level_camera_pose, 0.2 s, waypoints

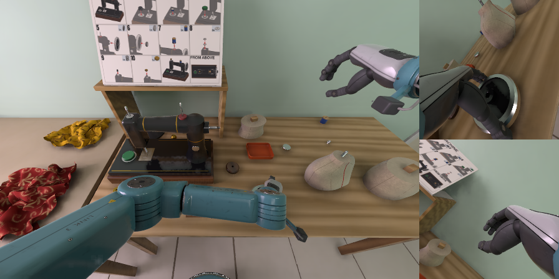R 295 170 355, -6 81 59, -9 -59 80, 26, tips 15 26 125, 24 67 125, 6 68 126. L 201 527 215, 3 100 5, -50 6 -86, 96, tips 16 23 117, 21 -112 121, 4 -111 123. Base. Head 0 46. Camera 538, 0 72 70, 100 0 0
R574542339494581559491441580026t500500500i500500500m500500500 L550632304503600505450506414096t500500500i500500500m500500500 B500500500 E500500

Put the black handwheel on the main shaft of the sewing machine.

R571543337486585550501450586048t500487500i500514501m500513500 L550627304502600505450505414096t497485505i499526506m502514502 B500501500
